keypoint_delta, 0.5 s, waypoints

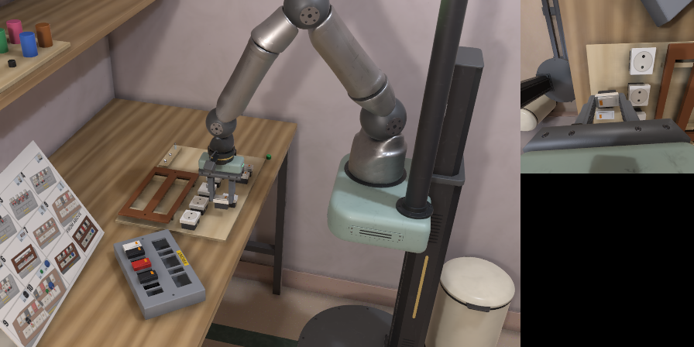R -80 924 1351, 0 100 0, -98 0 19, 41. Base. Camera 996, 1 53 85, 100 -2 0

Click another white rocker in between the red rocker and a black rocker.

R383478361462500517540501484
